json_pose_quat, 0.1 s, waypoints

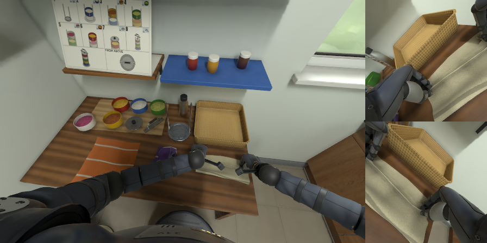R 433 -260 18, -2 0 -100, 100 9 -2, 0, tips 15 40 126, 22 52 126, 4 48 126, -12 47 122, -28 49 110. L 452 -43 20, -1 0 -100, -98 19 1, 0, tips 15 -36 125, 22 -50 125, 4 -49 126, -13 -46 122, -27 -49 110. Base. Head 8 52. Camera 124 10 750, 61 9 -79, 14 -99 0
{"right": {"position": [0.433, -0.260, 0.018], "rotation": [0.008, -0.674, -0.739, 0.006], "gripper": 0.000, "thumb": [0.015, 0.040, 0.126], "index": [0.022, 0.052, 0.126], "middle": [0.004, 0.048, 0.126], "ring": [-0.012, 0.047, 0.122], "little": [-0.028, 0.049, 0.110]}, "left": {"position": [0.452, -0.043, 0.020], "rotation": [0.006, 0.635, -0.773, -0.004], "gripper": 0.000, "thumb": [0.015, -0.036, 0.125], "index": [0.022, -0.050, 0.125], "middle": [0.004, -0.049, 0.126], "ring": [-0.013, -0.046, 0.122], "little": [-0.027, -0.049, 0.110]}, "base": [0.000, 0.000, 0.000], "head": [0.140, 0.908]}

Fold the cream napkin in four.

{"right": {"position": [0.433, -0.259, 0.019], "thumb": [0.015, 0.045, 0.123], "index": [0.021, 0.051, 0.125], "middle": [0.004, 0.051, 0.125], "ring": [-0.013, 0.053, 0.122], "little": [-0.028, 0.055, 0.110]}, "left": {"rotation": [0.005, 0.639, -0.770, -0.003], "thumb": [0.015, -0.043, 0.123], "index": [0.021, -0.050, 0.124], "middle": [0.004, -0.052, 0.124], "ring": [-0.013, -0.053, 0.122], "little": [-0.028, -0.055, 0.110]}, "base": [0.000, 0.000, -0.001], "head": [0.142, 0.908]}
